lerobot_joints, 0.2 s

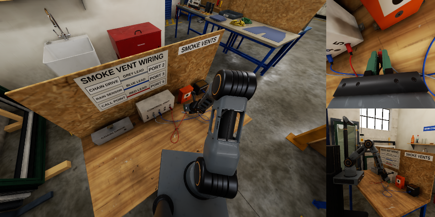R joints 3 40 120 114 25 47, 532 46 66, 50 36 -79, 39 -91 -17, 12. Torso joints 537. Base. Head 6 54. Camera 13 174 755, 58 6 -81, 10 -99 0
{"j1.pos": 3.4, "j2.pos": 39.9, "j3.pos": 119.9, "j4.pos": 114.4, "j5.pos": 25.5, "j6.pos": 46.7, "grip.pos": 13, "t1.pos": 536.8, "forward.pos": 0.0, "left.pos": 0.0, "turn_left.pos": 0.0, "pan.pos": 5.7, "tilt.pos": 54.4}

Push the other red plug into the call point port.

{"j1.pos": 9.3, "j2.pos": 45.4, "j3.pos": 114.4, "j4.pos": 115.4, "j5.pos": 35.1, "j6.pos": 33.4, "grip.pos": 0, "t1.pos": 536.8, "forward.pos": 0.1, "left.pos": 0.0, "turn_left.pos": 0.0, "pan.pos": 5.6, "tilt.pos": 54.3}
